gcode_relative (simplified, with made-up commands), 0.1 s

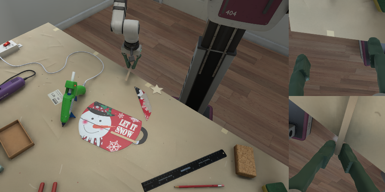R 155 -412 35, 0 0 -100, 3 -100 0, 8. L 532 383 157, 0 0 -100, 0 -100 0, 100. Camera 850 -210 710, -61 -11 -79, -25 97 6

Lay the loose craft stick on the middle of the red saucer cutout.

T1 G91 G1 X13.5 Y14.3 Z1.7 A-0.1 B0.0 C-5.9 S8.0
